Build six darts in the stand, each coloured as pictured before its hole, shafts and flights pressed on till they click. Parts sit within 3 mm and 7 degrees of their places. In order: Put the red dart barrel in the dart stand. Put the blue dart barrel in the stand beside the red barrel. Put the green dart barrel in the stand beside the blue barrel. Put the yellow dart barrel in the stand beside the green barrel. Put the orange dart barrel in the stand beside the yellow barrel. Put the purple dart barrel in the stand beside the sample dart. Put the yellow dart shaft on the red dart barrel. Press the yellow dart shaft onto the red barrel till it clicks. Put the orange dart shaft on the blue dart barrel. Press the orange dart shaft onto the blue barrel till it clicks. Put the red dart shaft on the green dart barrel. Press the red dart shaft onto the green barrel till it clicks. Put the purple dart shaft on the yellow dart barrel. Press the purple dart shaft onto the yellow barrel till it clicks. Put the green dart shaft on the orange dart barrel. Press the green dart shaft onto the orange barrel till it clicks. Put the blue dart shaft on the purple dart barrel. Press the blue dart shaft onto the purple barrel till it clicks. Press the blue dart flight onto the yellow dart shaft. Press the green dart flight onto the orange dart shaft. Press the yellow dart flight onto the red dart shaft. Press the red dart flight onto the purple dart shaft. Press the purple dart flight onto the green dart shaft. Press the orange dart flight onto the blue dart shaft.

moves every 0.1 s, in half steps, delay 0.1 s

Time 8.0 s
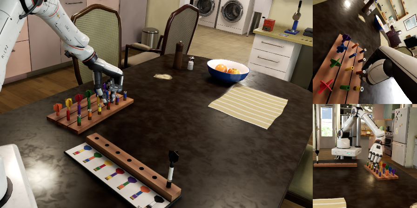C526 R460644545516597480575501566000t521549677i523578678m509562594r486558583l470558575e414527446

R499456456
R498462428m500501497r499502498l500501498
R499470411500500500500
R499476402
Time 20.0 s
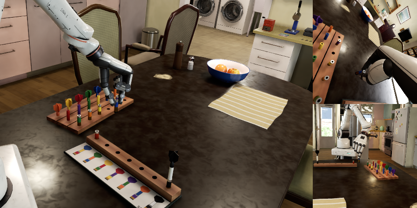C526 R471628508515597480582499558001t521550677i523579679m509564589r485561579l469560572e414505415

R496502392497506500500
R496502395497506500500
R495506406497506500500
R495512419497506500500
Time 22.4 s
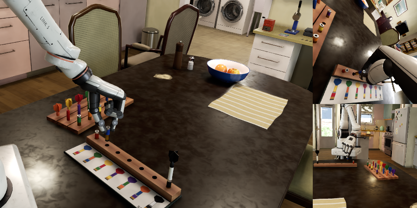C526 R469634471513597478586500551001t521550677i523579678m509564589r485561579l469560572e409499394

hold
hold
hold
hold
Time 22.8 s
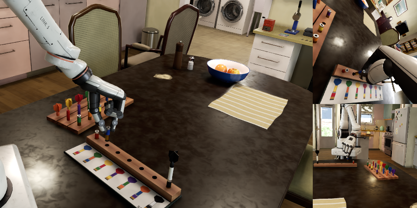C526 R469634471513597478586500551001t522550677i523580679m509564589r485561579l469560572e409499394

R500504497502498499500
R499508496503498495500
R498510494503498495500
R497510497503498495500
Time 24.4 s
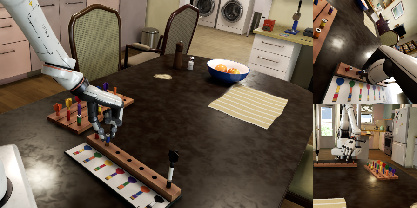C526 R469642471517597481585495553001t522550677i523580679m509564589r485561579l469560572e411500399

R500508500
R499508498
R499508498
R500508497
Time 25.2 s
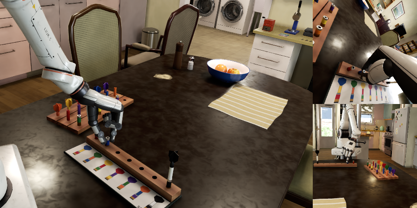C526 R469645471517597481585495553000t522550677i523579679m509564589r485561579l469560572e412500403

hold
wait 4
Rt500504499i501495499
R502498499t500501500i500499500
Rt500499500i500501500
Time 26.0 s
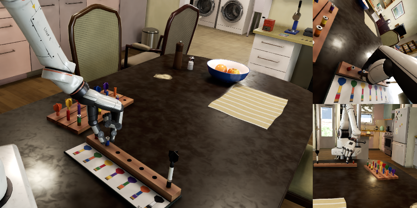C526 R469645471517597481585495553001t522550677i523580679m509564589r485561579l469560572e412500402

Rt500498500i500502500
Rt500498500i499502500
R500498497t500497500i499503500
R499492498t500493499i499509499m500497504r500498505l501497503
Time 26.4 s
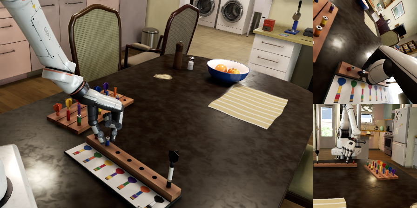C526 R469645471517597481585495553005t522547677i523582679m509564589r485561579l469560572e412500402

R499486498t500489499i499514499m500499505l500498504
R500472497t500486499i499516499m500498510r500497510l501497508
R498460501t499491500m500500507r500499506l501499504
R485454519500504503500t500497500r500500505l501500502
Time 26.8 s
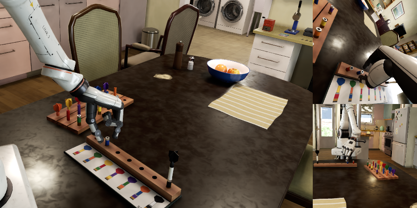C526 R469641471518597481585495553020t522537676i522594678m509562595r486559585l469557577e411500399

R465456539500508503500m499500503r500500503l501500502
R449468558498508501500t500501500m499500503r500500503
R442484564497510503500m500500503r500500503
R440494568497510503500m500500503r500499502l500500502
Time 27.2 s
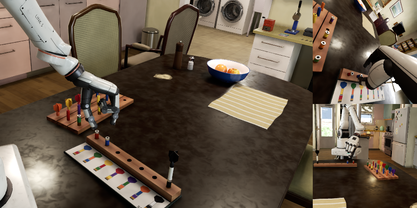C526 R462632479516597480587496549026t521534676i521600678m509562601r486558591l469556581e408499398

R439496570498510504500i500499500m500500503r500499502l500500502
R439498570498510504500m500500503
R440500568498510504500l501499502
R446506560498508504500
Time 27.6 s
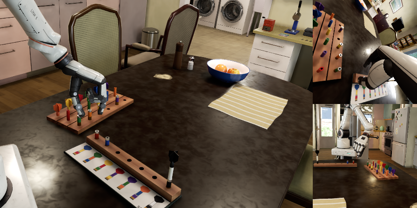C526 R449631494513597477591498542026t521534676i522600678m509561604r486557594l469556583e407503411

R456510550500506503500
R469518535501506502500
R483522520
R494518508
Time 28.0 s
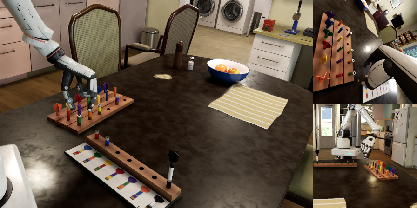C526 R439634505510596475593499536026t521534676i522600678m509561605r486557594l470555585e404508422

R498508501501500502500
R500502497
R500500497
hold
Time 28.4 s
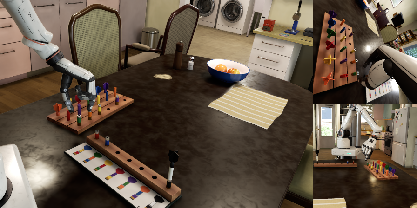C526 R438637507510596476593500536026t521534676i522600678m509561605r486557594l470555585e404509425

hold
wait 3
R499512498500500503500t500505500i500495500
R496526498
R497536500i500495500
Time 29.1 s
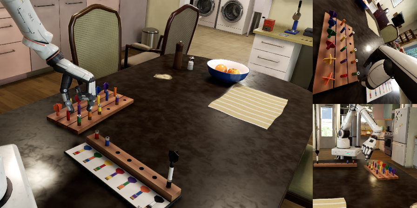C526 R438639507508597476593501536023t521536676i522597678m509561605r486557594l470555585e404510426

R499536498t500504500i500495500
R500526497i500495500
R500514497t500503500i500495500
R500506500t500504500i500494500
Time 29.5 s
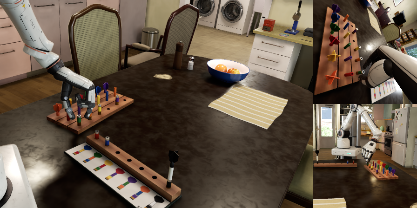C526 R437645507508597475593501536016t522540676i522592678m509562605r486557594l470555585e404512429

Ri500494500
R500498497t499504500i500494500
Rt499504500i500494500
Rt500504500i501494500
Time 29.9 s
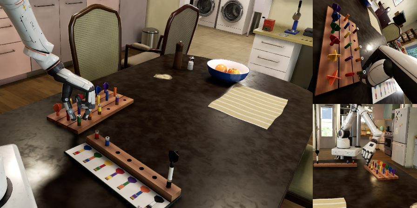C526 R437646507508597475593501536008t522544676i522585678m509562605r486557594l470555585e404512430

Rt500504500i501494500
Rt500504500i501494500
Rt500501500i500498499
Rt501504499i501495498m500500498r500500498l500500499
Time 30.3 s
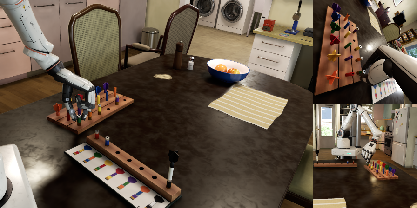C526 R437646507508597476593501536002t521548677i523580679m509562605r486557594l470555585e404512430

Rt501507498i501492497m500499495r500500496l501500496
Rr500500496l501501496
Rt500508498i501492498m500500495r500500496l501501496
Rm500500495r500500496l501501496
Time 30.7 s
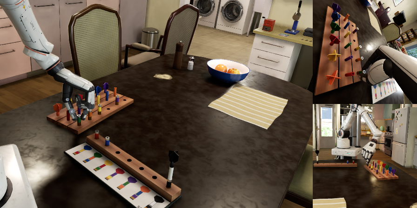C526 R437646507508597476593501536000t522548677i523579678m509561601r486557590l470556581e404512430

Rr500500496
Rt501508498m500500496r500501496l500501497
Rm500500496r500501496l500501497
hold
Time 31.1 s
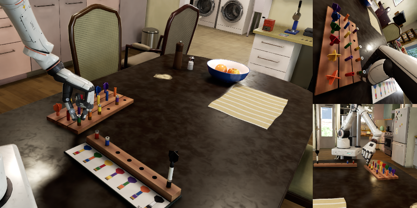C526 R437646507508597476593501536000t521548677i523578679m509561596r486557586l470557577e404512430

Rm500500496r500501496l500501497
hold
Rm500501497r499501497l500501498
R499492498
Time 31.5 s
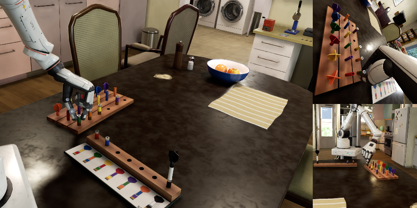C526 R437646507508597476593501536000t521548677i523578679m509562592r486558581l469558574e404512430

R500484497m500502498r499502499l500501499
R502468496
R508454491
R524444473
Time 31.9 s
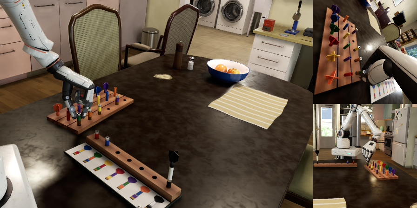C526 R437643507508597476593501536002t521548677i523578679m509564590r485560580l469559572e404511427

R544442453
R559446437
R566456429
R569466427
